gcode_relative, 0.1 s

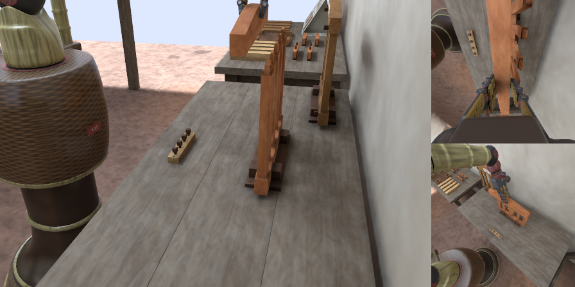R 653 109 406, 5 -35 -94, 99 16 0, 31. Base. Camera 942 -796 553, -35 81 -47, 92 39 -2

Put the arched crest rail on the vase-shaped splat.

G91 G1 X0.7 Y1.4 Z1.1 A0.0 B0.0 C0.0 S0.0
